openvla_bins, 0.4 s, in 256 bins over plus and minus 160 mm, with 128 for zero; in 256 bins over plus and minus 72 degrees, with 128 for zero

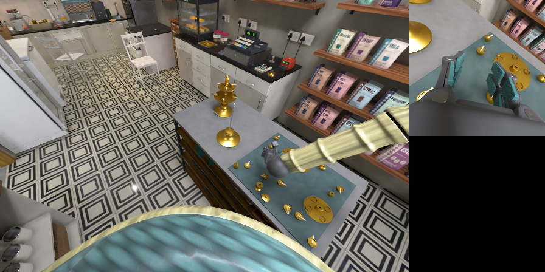R 359 91 820, 30 -13 95, 92 28 -25, 58. Base. Camera 1646, 0 -67 -74

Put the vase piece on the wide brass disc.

170 161 113 128 128 128 133 128 128 128
